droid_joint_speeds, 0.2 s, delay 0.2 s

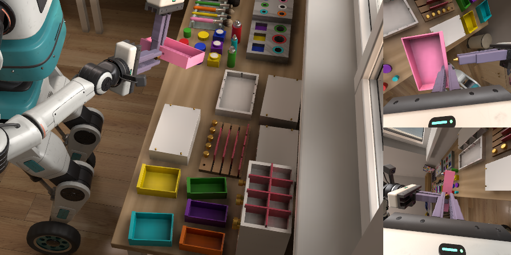R joints 67 76 -84 135 -106 17 90, 421 -87 218, 45 79 -42, -21 -37 -91, 15. L joints 110 17 -113 90 -47 61 27, 419 -35 200, -21 -37 -91, -45 -79 42, 9. Torso joints 345. Base. Camera 541 -1078 1090, -1 65 -76, 100 2 0

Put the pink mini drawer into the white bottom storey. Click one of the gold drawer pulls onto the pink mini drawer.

[0.00, -0.01, 0.00, -0.01, 0.00, 0.00, 0.00, 1.00, -0.01, 0.00, 0.00, -0.01, 0.00, 0.01, -0.01, 1.00, 0.000, -0.147, 0.003, -0.15]
